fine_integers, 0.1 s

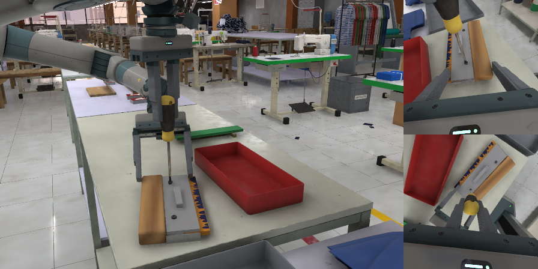R 555 -230 191, -1 0 -100, -93 -37 1, 31. L 551 -202 36, -15 -75 -64, -98 20 -1, 111. Base. Camera 384 -969 389, 31 90 -31, 94 -33 -2
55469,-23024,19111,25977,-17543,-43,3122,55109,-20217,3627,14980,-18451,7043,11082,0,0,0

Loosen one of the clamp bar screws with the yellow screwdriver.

55319,-23254,18800,30391,-8019,-54,0,55127,-20236,3596,14968,-18440,7033,10669,-1,-3,1
